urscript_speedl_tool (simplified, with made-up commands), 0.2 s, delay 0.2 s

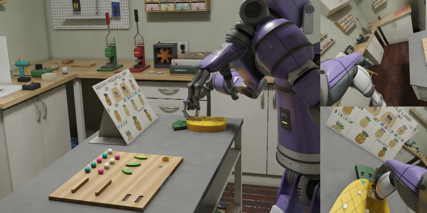R 126 656 2218, 1 100 0, -91 1 42, 20, tips 15 28 125, 24 64 125, 6 63 126, -10 40 66. L 118 288 1125, 0 100 0, 93 0 37, 96, tips 15 12 123, 21 -106 124, 4 -106 125, -13 -107 122. Base. Camera 1569, -1 26 97, 100 4 0

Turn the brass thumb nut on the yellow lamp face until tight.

right: speedl(in_tool([0.001, -0.002, -0.001, -0.02, -0.01, 1.84]), a=5)
right: rq_move(251)
right: set_thumb([0.014, 0.109, -0.046])
right: set_index([-0.010, -0.053, -0.020])
right: set_middle([-0.005, -0.052, -0.023])
right: set_ring([0.000, -0.002, -0.012])
left: speedl(in_tool([0.000, 0.000, 0.000, 0.00, 0.00, 0.00]), a=5)
left: rq_move(0)
left: set_thumb([0.000, 0.000, 0.000])
left: set_index([0.000, 0.000, 0.000])
left: set_middle([0.000, 0.000, 0.000])
left: set_ring([0.000, 0.000, 0.000])
set_base([0.000, 0.000, 0.00])
